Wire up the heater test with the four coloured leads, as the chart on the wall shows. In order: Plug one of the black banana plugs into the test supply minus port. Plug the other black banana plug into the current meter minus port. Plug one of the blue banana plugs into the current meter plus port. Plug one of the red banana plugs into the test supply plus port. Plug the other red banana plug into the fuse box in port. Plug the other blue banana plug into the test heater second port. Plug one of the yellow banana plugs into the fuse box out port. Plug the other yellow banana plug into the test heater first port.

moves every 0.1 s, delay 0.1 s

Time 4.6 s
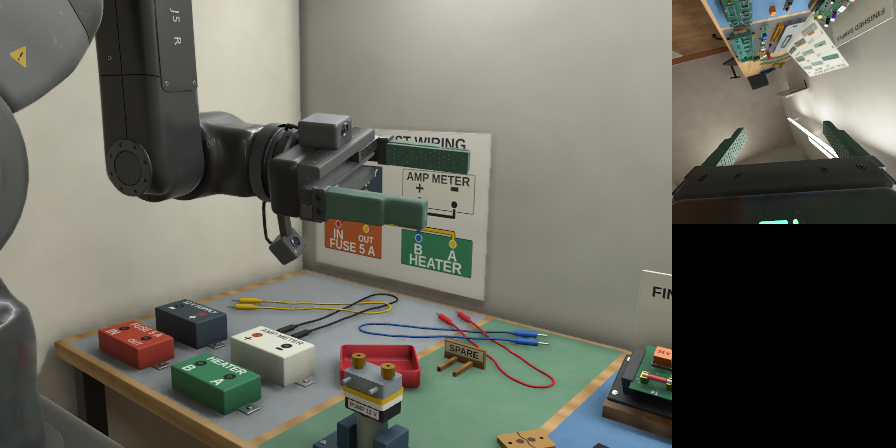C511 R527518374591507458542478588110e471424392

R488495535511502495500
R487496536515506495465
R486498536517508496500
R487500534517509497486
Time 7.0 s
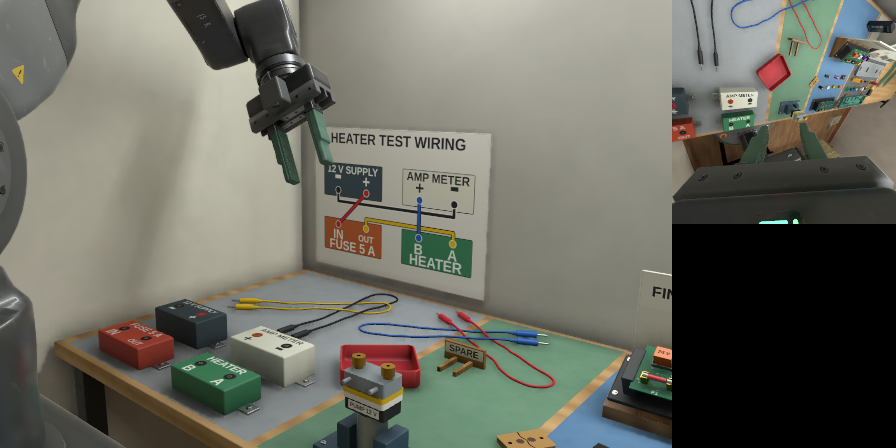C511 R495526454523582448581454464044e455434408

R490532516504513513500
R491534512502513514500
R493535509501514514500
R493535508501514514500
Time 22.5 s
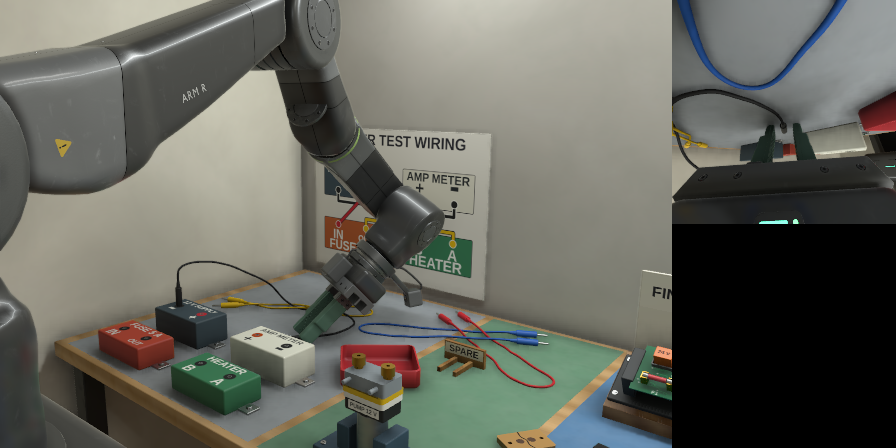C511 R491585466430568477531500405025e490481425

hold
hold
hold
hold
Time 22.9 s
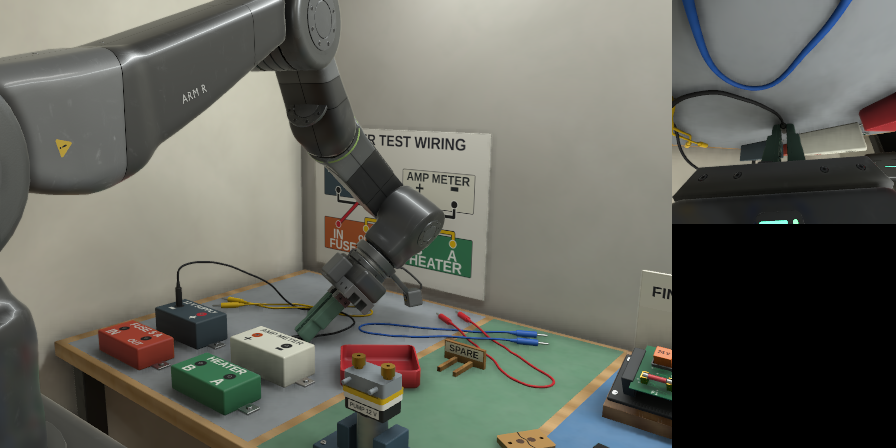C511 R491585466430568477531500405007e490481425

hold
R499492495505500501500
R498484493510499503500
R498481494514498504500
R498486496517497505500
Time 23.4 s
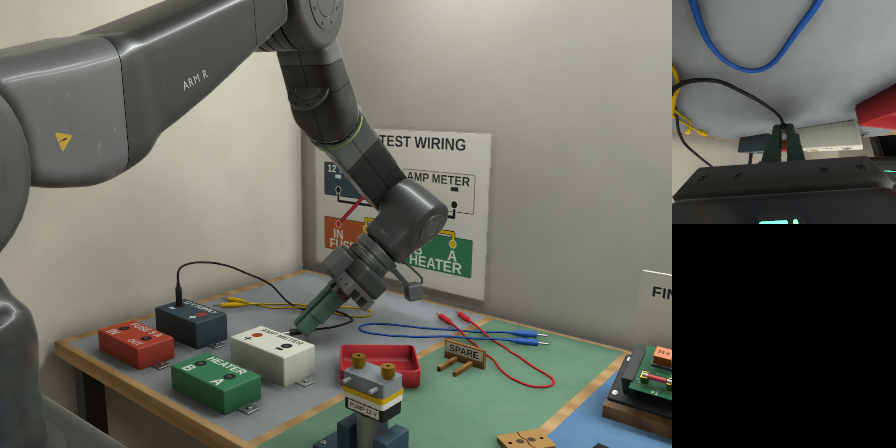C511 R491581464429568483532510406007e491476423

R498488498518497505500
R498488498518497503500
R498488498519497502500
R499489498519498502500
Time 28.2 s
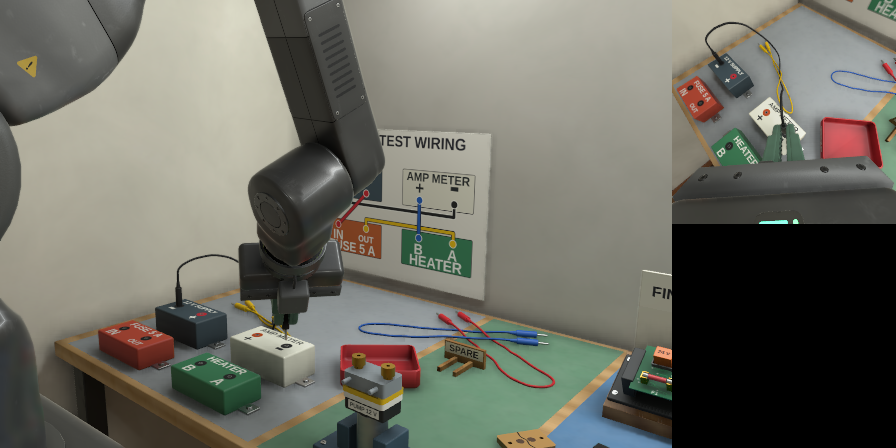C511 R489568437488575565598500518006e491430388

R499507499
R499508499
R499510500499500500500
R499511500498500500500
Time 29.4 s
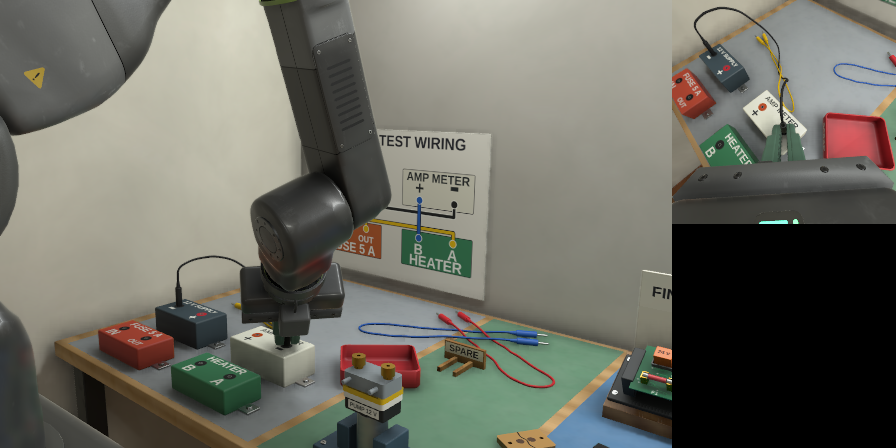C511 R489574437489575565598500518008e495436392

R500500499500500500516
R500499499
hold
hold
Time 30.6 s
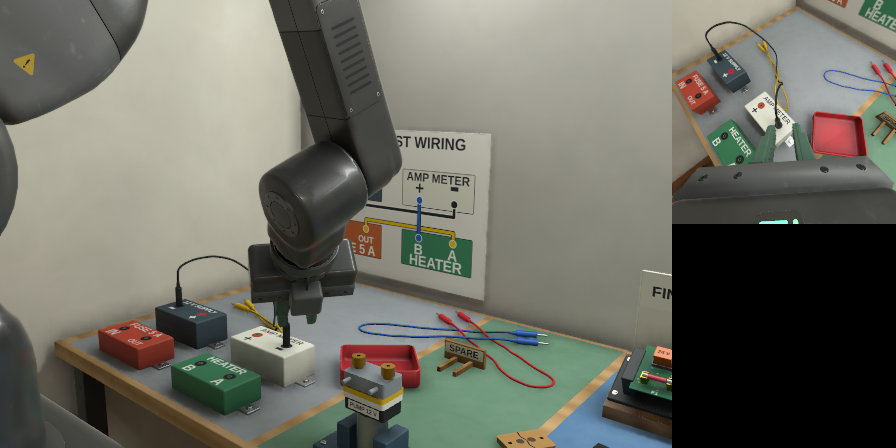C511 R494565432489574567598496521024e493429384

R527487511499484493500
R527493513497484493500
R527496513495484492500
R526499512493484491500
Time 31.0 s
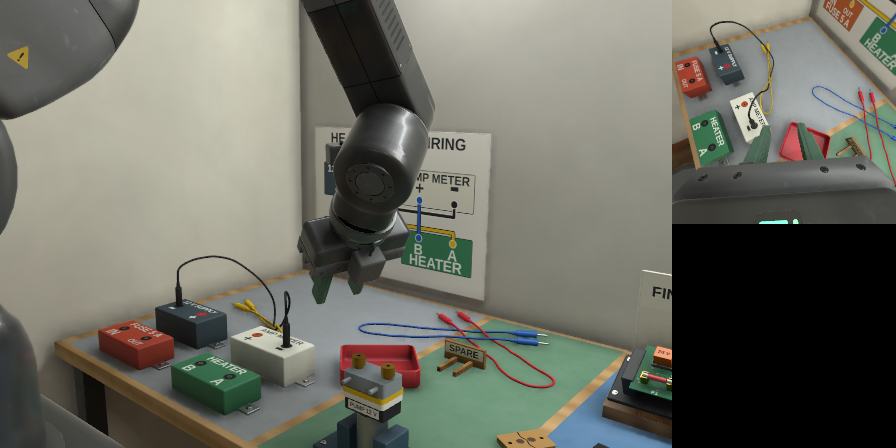C511 R506559437481576562589487544038e491426381

R526500512492485491500
R527500511491487491500
R527501510490488490500
R526502509489488489500
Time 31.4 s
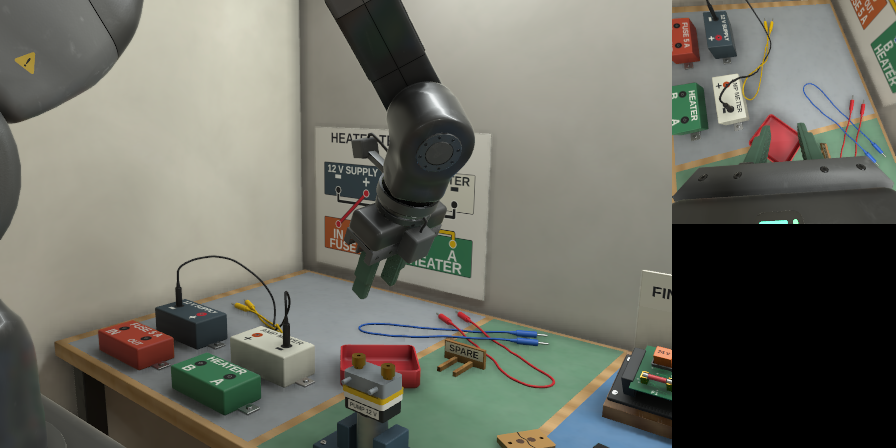C511 R517559442480586547575483564038e490428385

R526501509489489488500
R527501509489491488500
R527501509488492488500
R527500509488492487500
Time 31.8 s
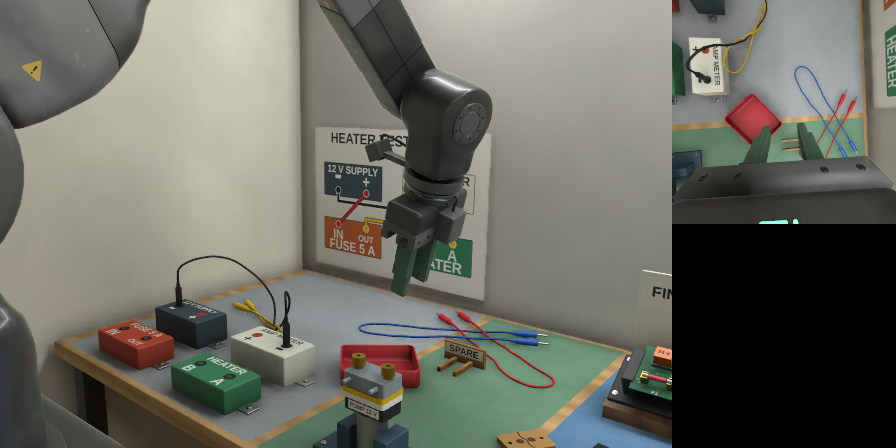C511 R529560447489595529562483577038e489432391

R527500509488493486500
R527500509489494486500
R526501509489495486500
R527502509489495485500
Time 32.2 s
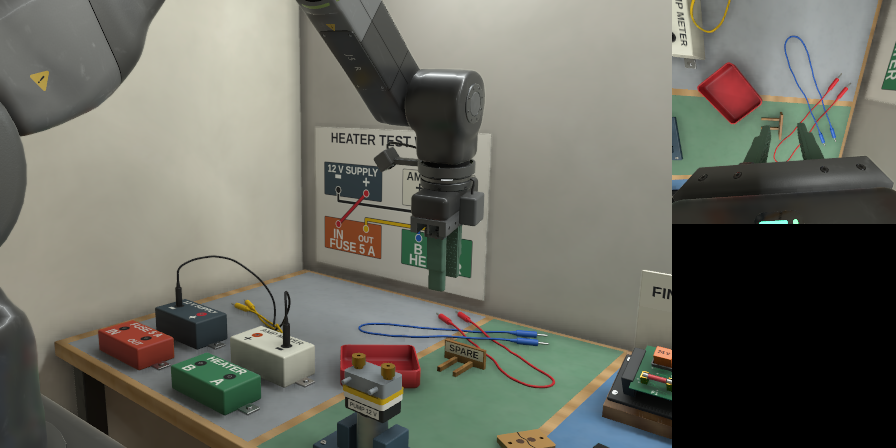C511 R541561451506599512550487585038e488437398

R527503509489495485500
R526504508489496485500
R526505507489497484500
R525508508490497484500
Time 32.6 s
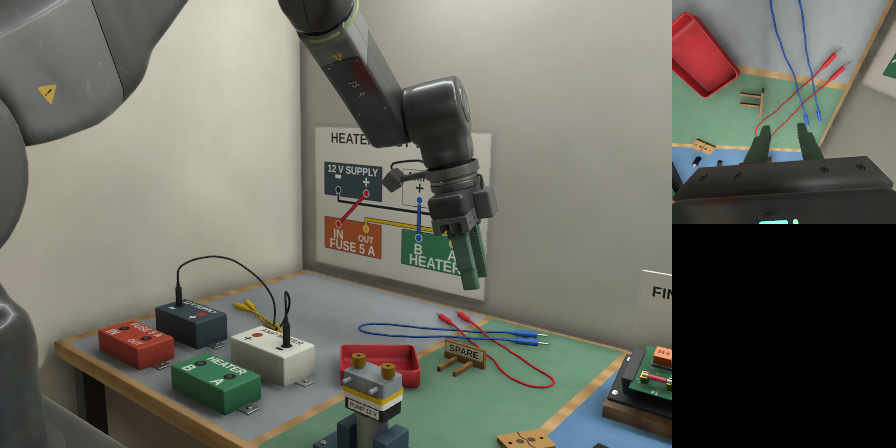C511 R553562455527596497542491590038e489445406

R523510508490496484500
R522512507490496484500
R521513506491496484500
R520516506491495484500
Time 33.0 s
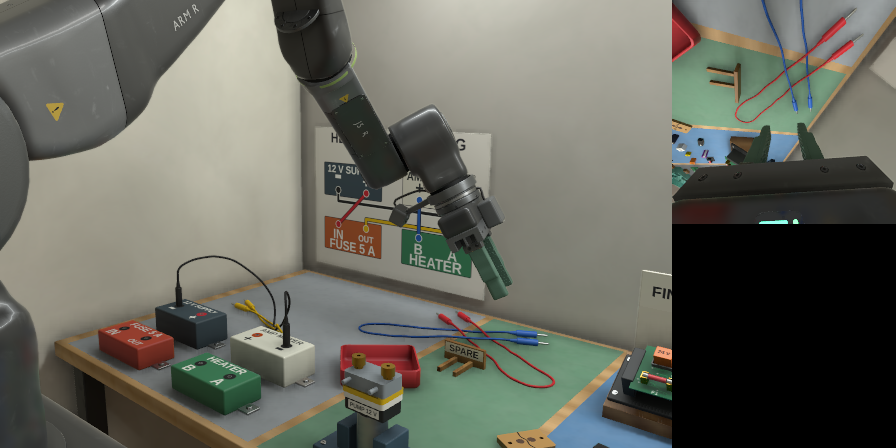C511 R563567459549586485536496593038e490456413

R518517506491495484500
R516517505493496486500
R514515505496496489500
R508509503498497493500
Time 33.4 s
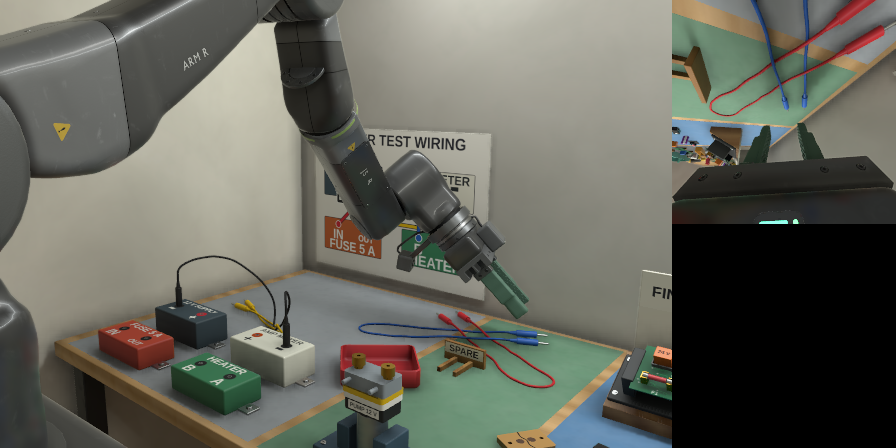C511 R570574462567571479529500596038e492469420

R503503500
R500499499
hold
R500500499500500500487
R500507499500499500500
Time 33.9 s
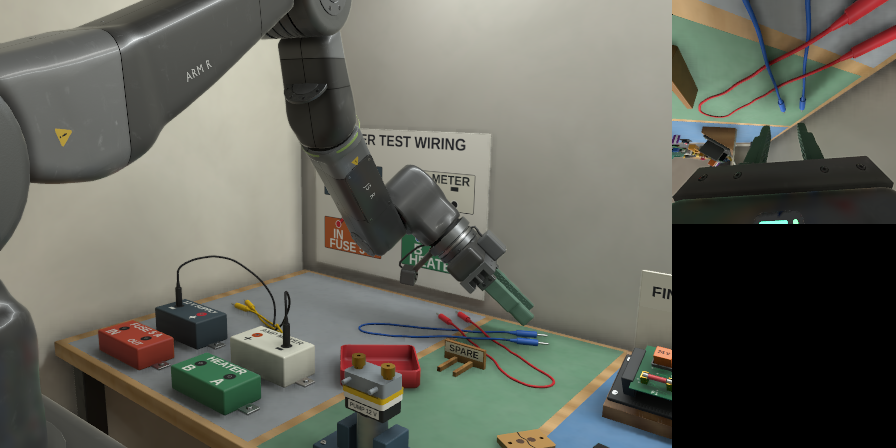C511 R572576462570568480528500596038e493473421

R500515498500497500500
R500518498500496500500
R499516498501496500500
R499512499501497500500
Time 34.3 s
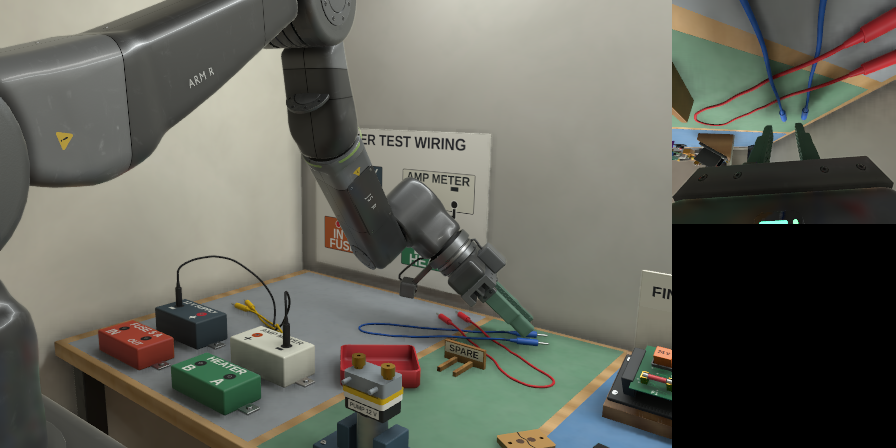C511 R572581462571568482524500597025e494476421

R500508500500498500500
R500504500
hold
R500500499500500500475
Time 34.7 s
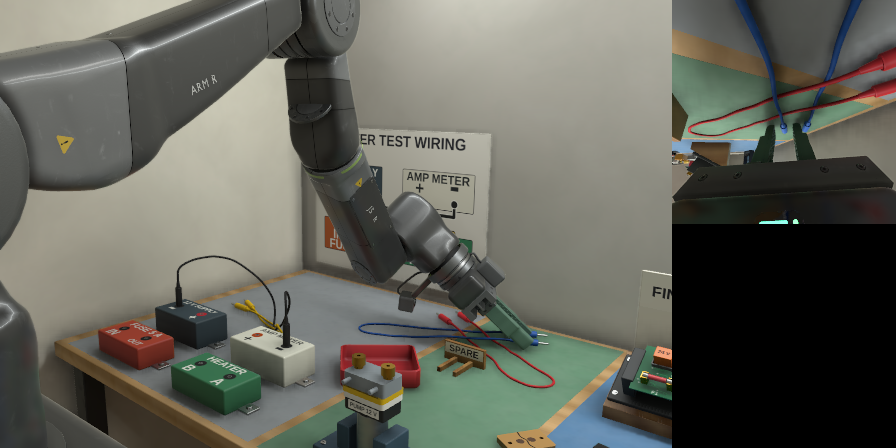C511 R572585462572568484521500598025e495478421

hold
hold
hold
hold
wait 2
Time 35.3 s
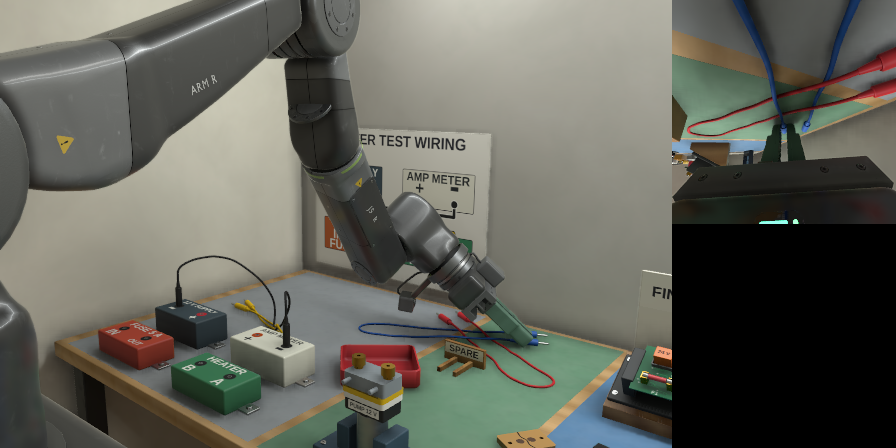C511 R572585462572568485521500598008e495478421

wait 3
R494490497502501503500
R488479496503503507500
R485473496506505511500
R484475497508507513500
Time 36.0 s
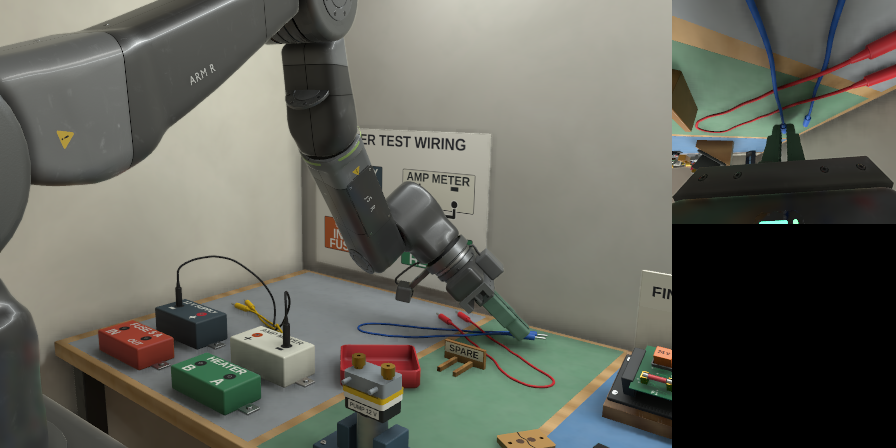C511 R570581461568571485523499597007e494473420

R483477497509507514500
R481478497510506515500
R480479496510505515500
R478481496510505515500
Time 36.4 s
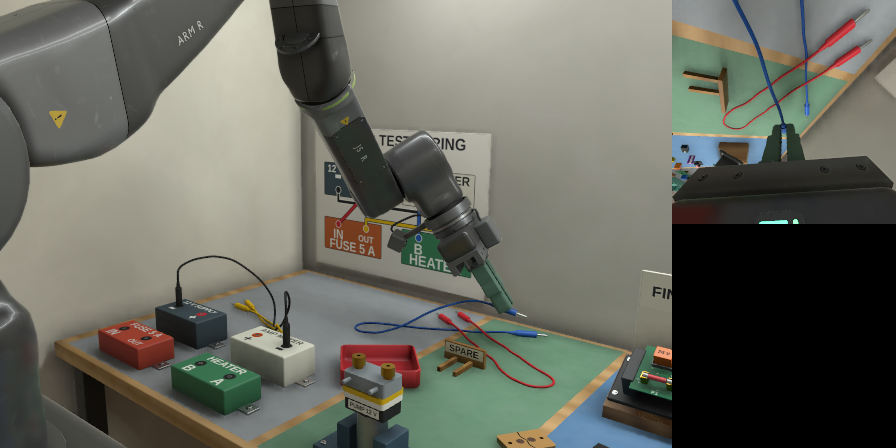C511 R562572460551585490533492594007e490459415

R475484496511505515500
R474486496511505515500
R472488495511504515500
R471491495511504515500
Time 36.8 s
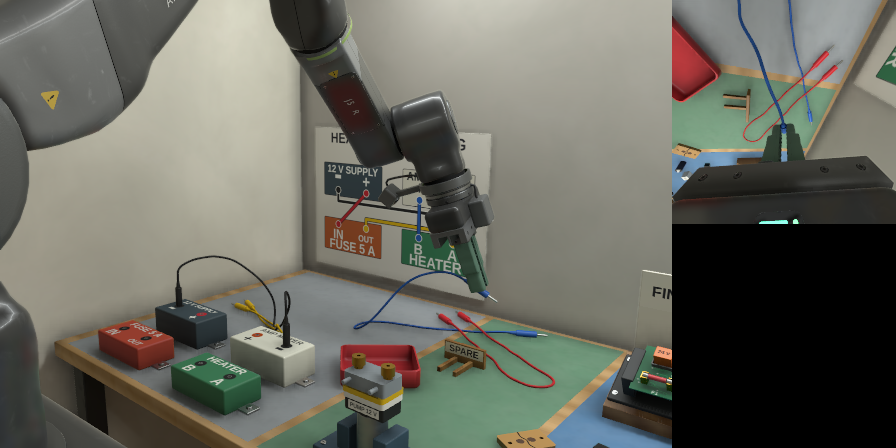C511 R552565459531595502542485590007e488447408

R469494495511504515500
R469496496511505514500
R469497496511505514500
R468499495511505514500
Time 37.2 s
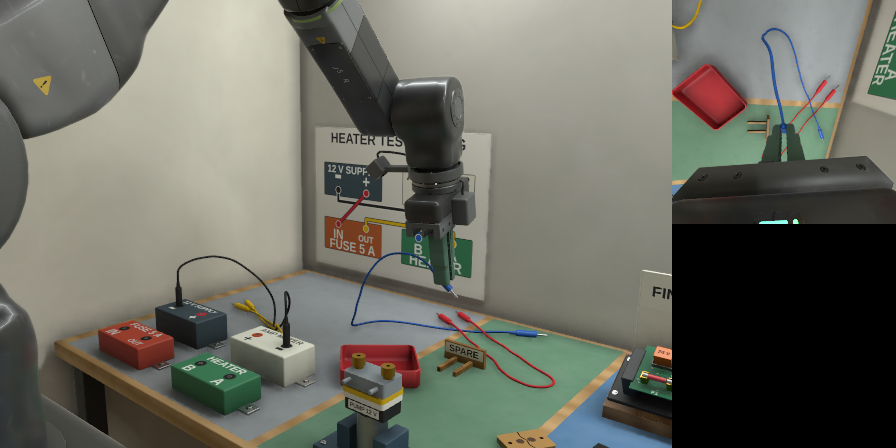C511 R539562457511598516551481584007e486439402

R468499495511506514500
R468498495511507514500
R468498494511508513500
R468498494511508513500
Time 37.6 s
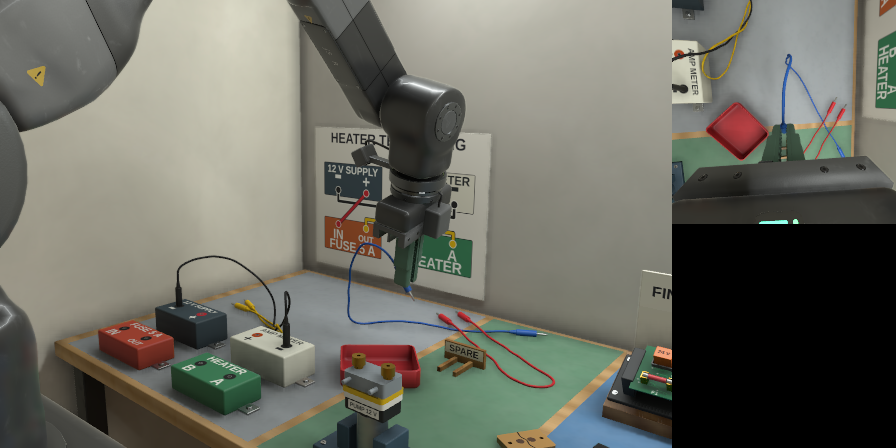C511 R526562455493594532562479575007e486434396

R468497494511509513500
R468497495510510512500
R467497495510511511500
R466498494509512511500
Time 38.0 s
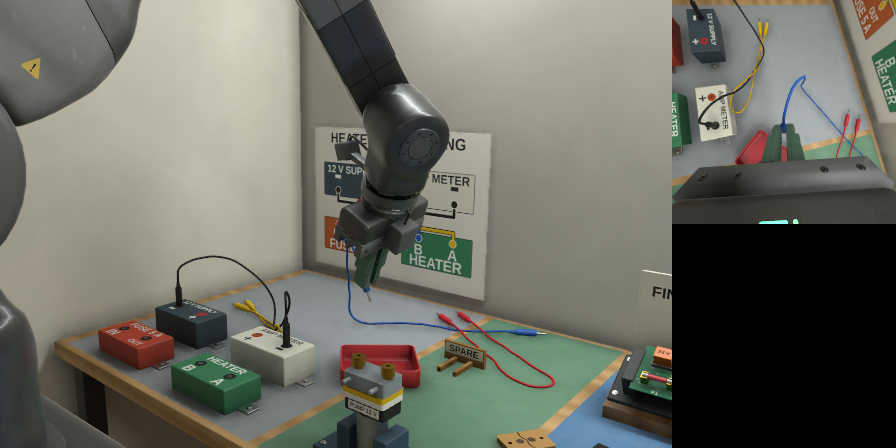C511 R512561453482586548576480562007e486430392

R467499493508513510500
R467500493507513510500
R467502493506514509500
R468503492504514509500
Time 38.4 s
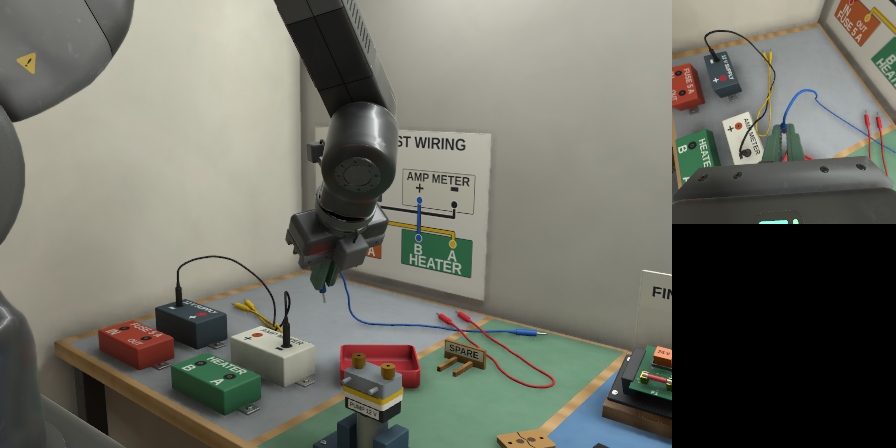C511 R498561450481576562588486545007e485428389

R468506492502514508500
R469508492501513507500
R472511492499510506500
R477511493498507505500
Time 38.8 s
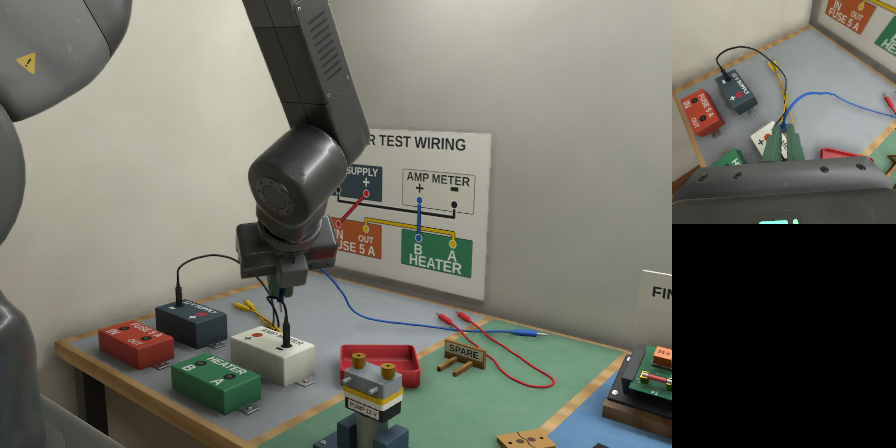C511 R484563447486572568597495525007e484428390

R486507496498504503500
hold
R499499499500500500500
hold
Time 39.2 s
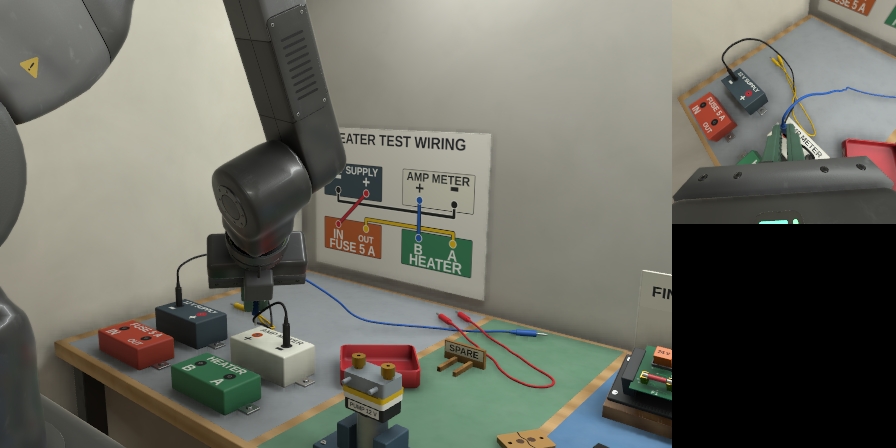C511 R478567445488573567598500518007e483430393

hold
R502490502
R504480504499500499500
R502475502
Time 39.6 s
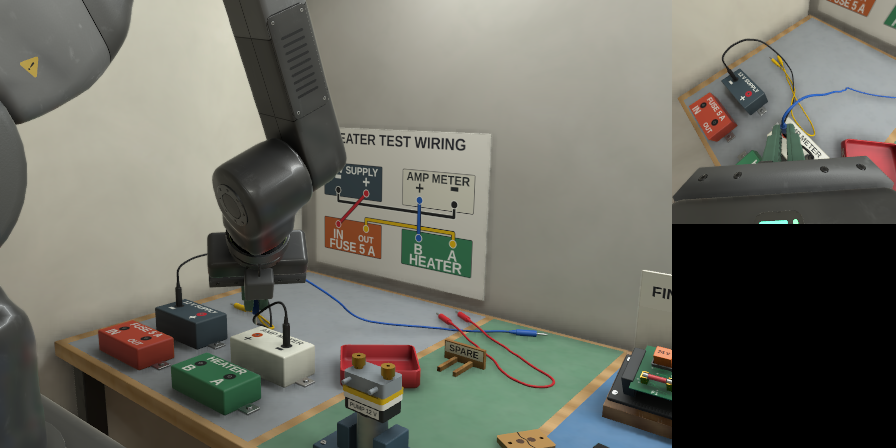C511 R479565446488573567598500518007e482429392

R500477499499500499500
R499485499
hold
hold
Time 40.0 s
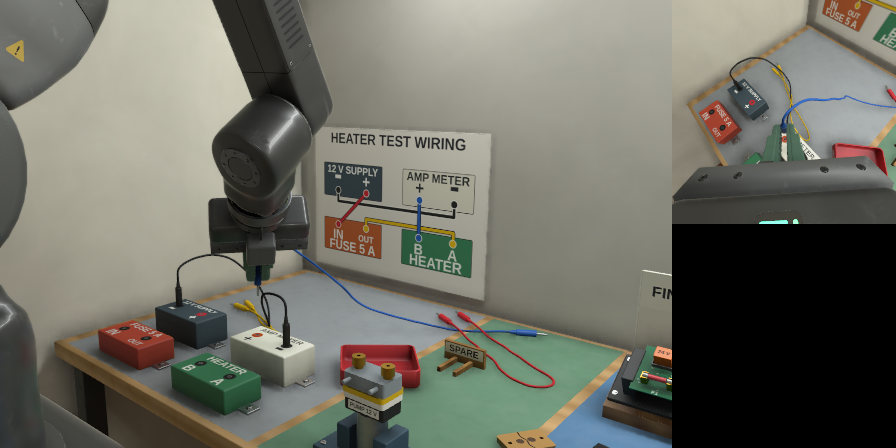C511 R479556446489574566598499518007e475421386

hold
R500499499
hold
hold
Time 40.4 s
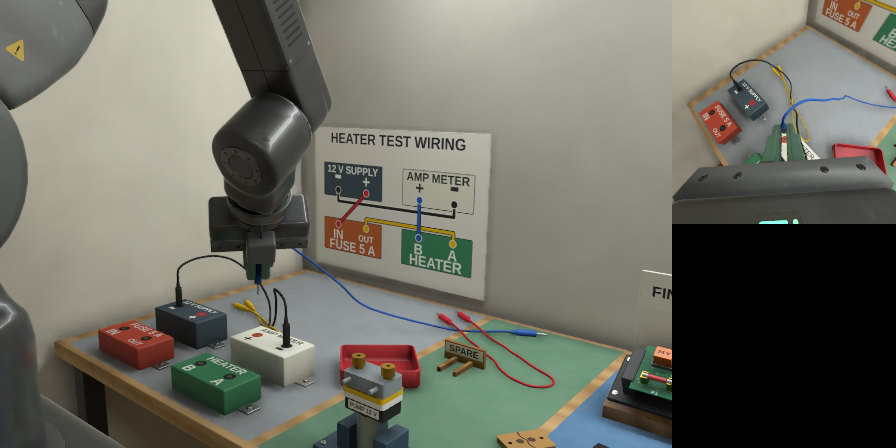C511 R479556446488575566598499518007e475421386

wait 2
R499500499
R496505496
R493512494
R495516495
R500518498
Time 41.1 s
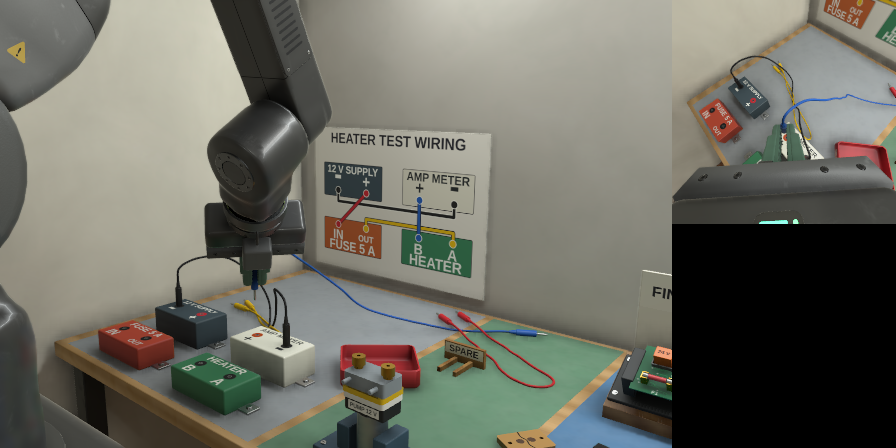C511 R478559445489575566598499518007e476423388

R503518500
R503515501
R502508500
hold
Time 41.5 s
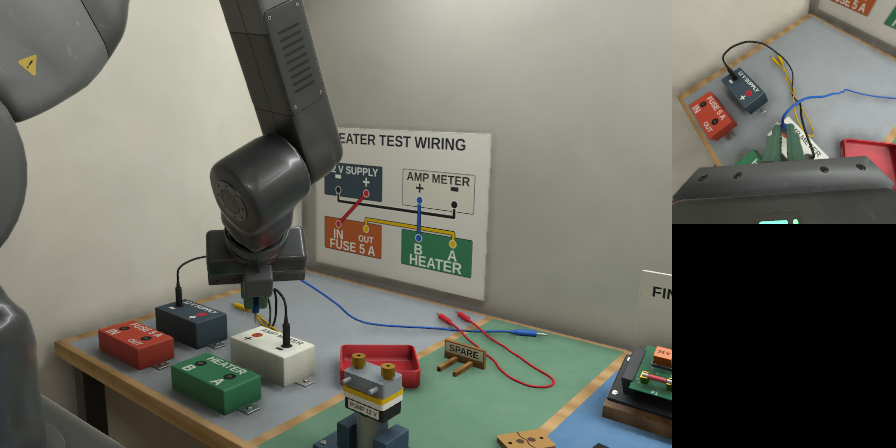C511 R478567445488575566598499518007e482429393

hold
hold
R499503500
R499507500
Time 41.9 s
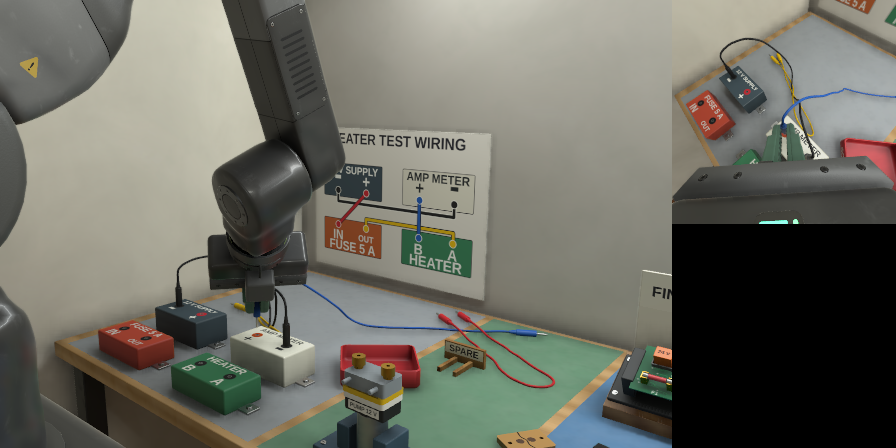C511 R479567445489574566598499518007e483430393

R499507500
R500506500
R500507499500500500500
R499509499499500500500
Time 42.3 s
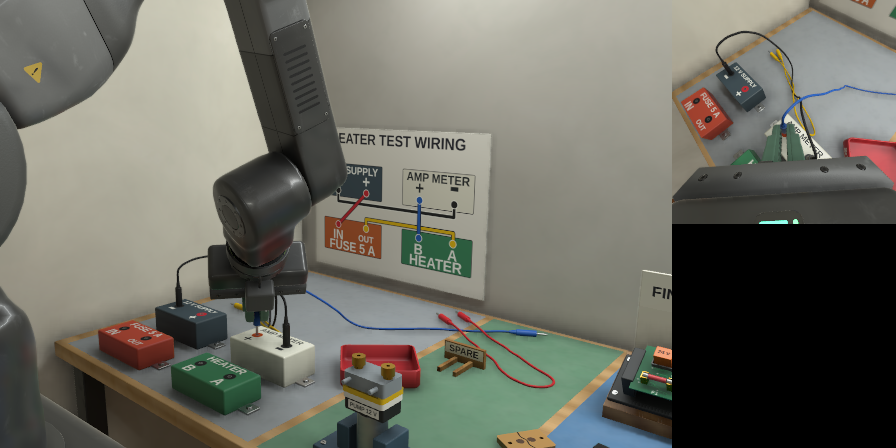C511 R478571446489575566598499518007e484433396

R499510499
R499512499498500500500
R499513499497500500500
R499515499
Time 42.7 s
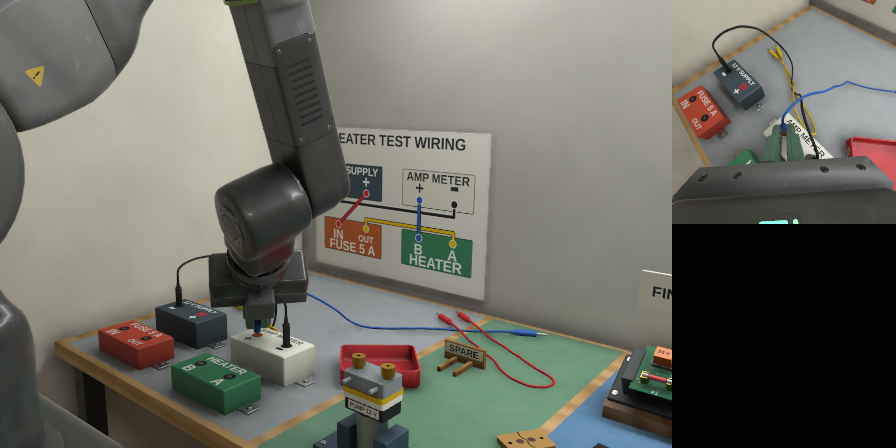C511 R479573446488574566598499518007e487435398

R499514499496500499500
hold
hold
R499506499498500500500
R499501499499500500515
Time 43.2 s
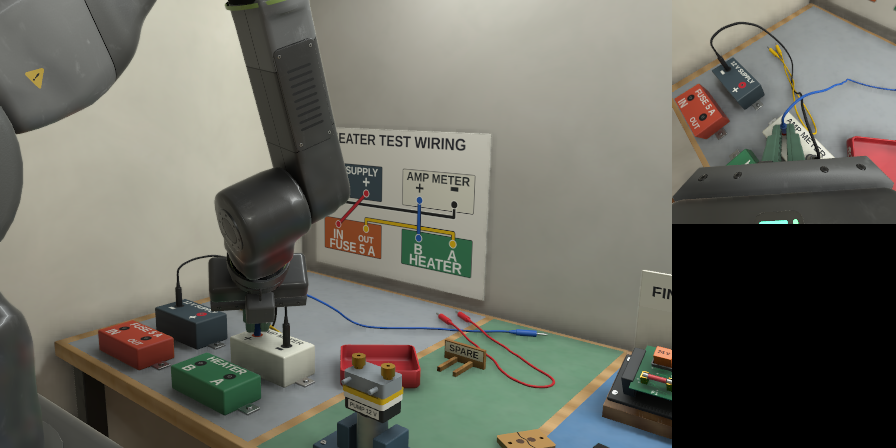C511 R479574446489574566598499518007e487436398

R499500500499500500500
hold
hold
hold
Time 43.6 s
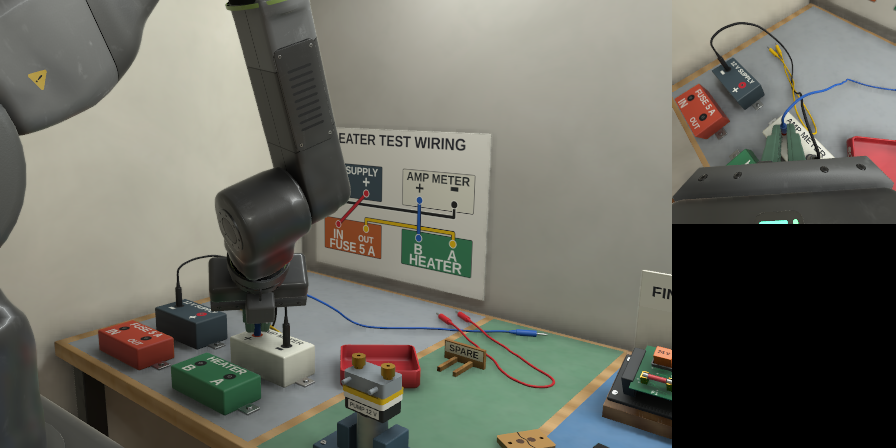C511 R479574446489574566598499518018e487436398

R499499499500500500500
R500497497
R501492492
R502486486
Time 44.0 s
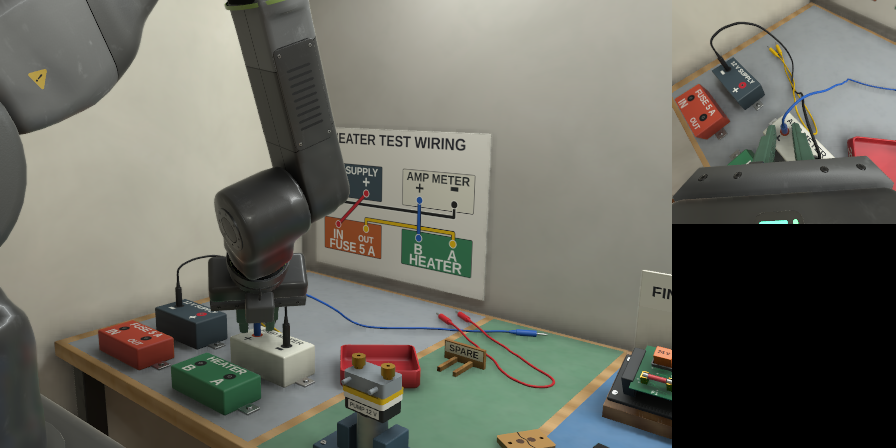C511 R478574446488575566598499518022e487436398

R503482480
R505483475
R508488471
R512494472
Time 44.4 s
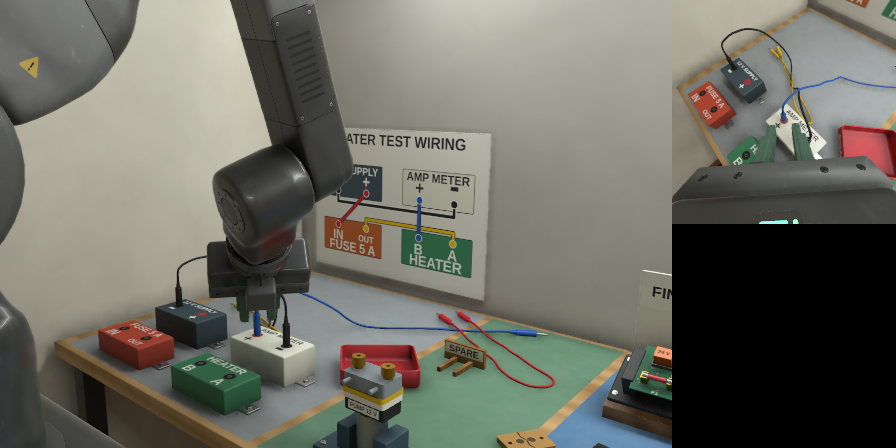C511 R480567438489575566598499518022e486429390

R518500483
R522505497
R515512510
R505517516
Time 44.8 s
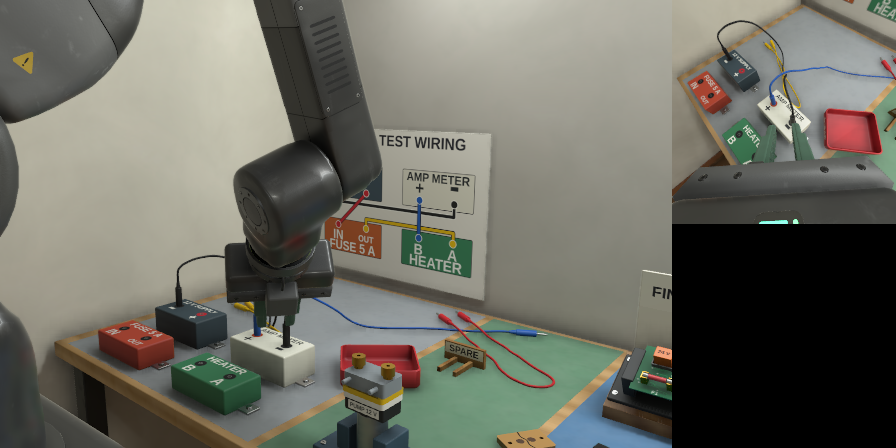C511 R487567431488574566598499518022e492429385

R500516515
R499511510
R499506505
hold
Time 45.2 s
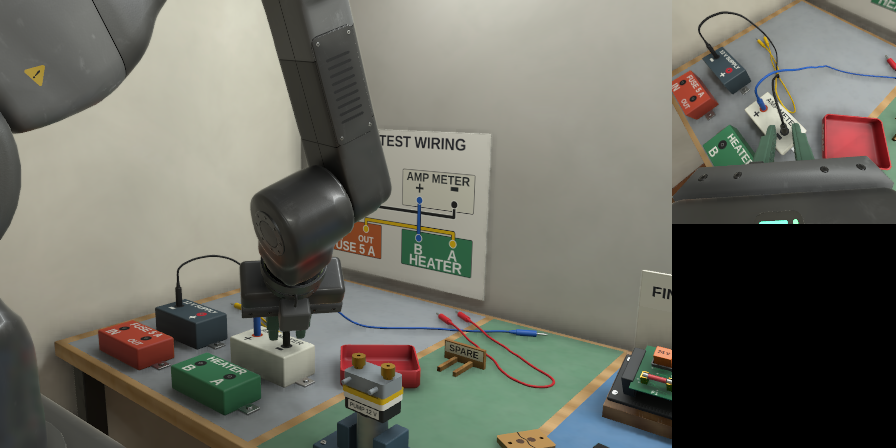C511 R489573437488575566598499518022e495435391

hold
R499499499500500500478
hold
hold
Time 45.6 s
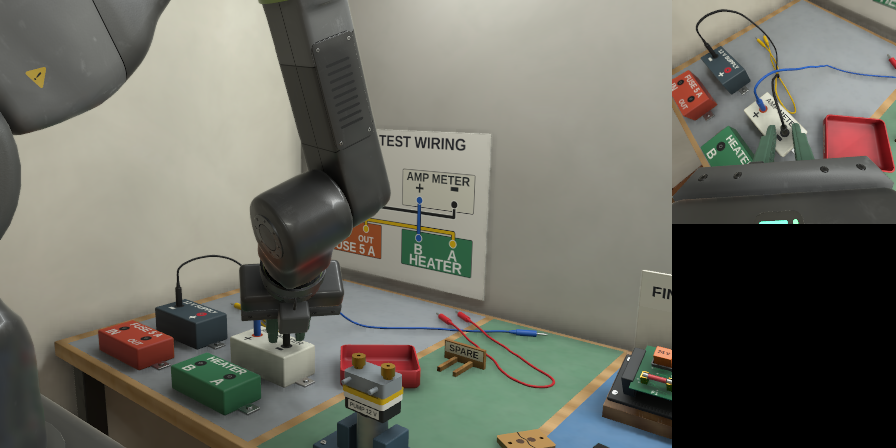C511 R489574437488575566598499518018e495436392

hold
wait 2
R499503500499500500500
R499506500498500500500
R499510500
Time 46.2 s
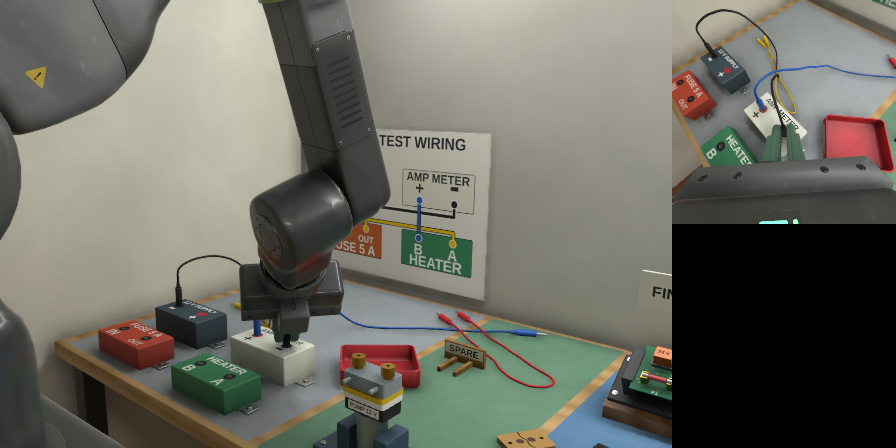C511 R489574437489575565598499518008e495436392

R499512500497500499500
hold
R499513500
hold
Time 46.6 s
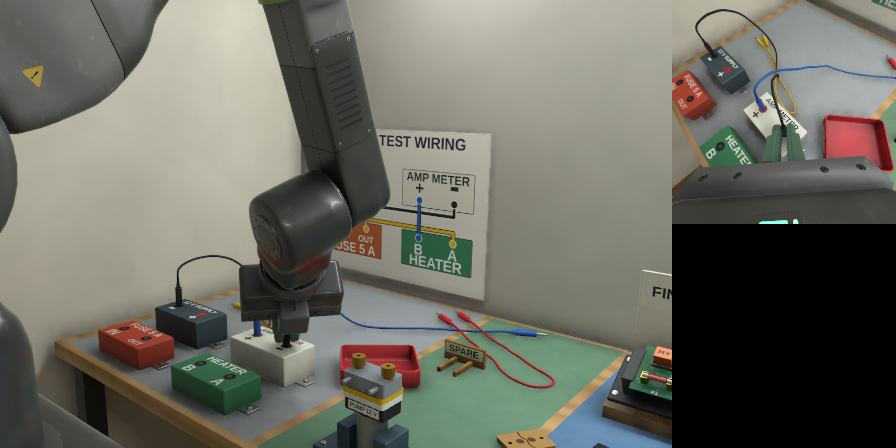C511 R489574437489574566598499518008e495436392

hold
R499506500498500500500
R499501500499500500516
R499500500500500500500
hold
